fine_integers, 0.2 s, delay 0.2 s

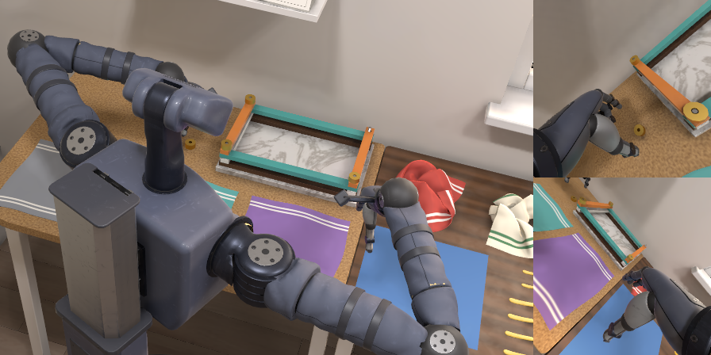R 405 -245 932, 0 0 -100, 74 67 0, 96, tips 15 -12 123, 21 106 124, 4 106 125, -13 107 122, -28 104 102. L 459 313 869, 0 0 -100, -95 -32 0, 55, tips 15 2 125, 15 -92 126, 6 -44 74, -10 -40 66, -22 -39 60. Base. Camera -675 -733 2144, 59 42 -69, 63 -77 8
40521,-24458,93167,-12810,-28677,6,9600,1495,-1204,12306,2110,10565,12424,396,10632,12533,-1253,10668,12163,-2815,10435,10223,45855,31278,86887,-25548,18280,20,5483,1527,198,12498,1486,-9204,12611,596,-4365,7444,-1024,-4026,6607,-2174,-3895,5978,0,0,0

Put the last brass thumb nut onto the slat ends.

40503,-24459,93161,-12811,-28677,7,9600,1492,-1200,12307,2112,10562,12425,393,10631,12533,-1256,10666,12164,-2816,10434,10224,45722,31454,85551,-25552,18279,22,2831,1525,-1927,12421,1499,-7615,12507,594,-4364,7431,-1028,-4032,6656,-2150,-3889,5980,1,0,-1
